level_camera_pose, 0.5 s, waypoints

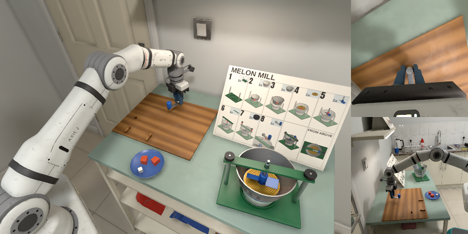R -36 636 831, 1 100 0, 66 -1 -75, 21. Base. Camera 693, -6 66 75, 100 8 0
R491659458501600500566499425021 B500500500

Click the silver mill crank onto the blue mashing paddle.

R510636421500600500534500406001
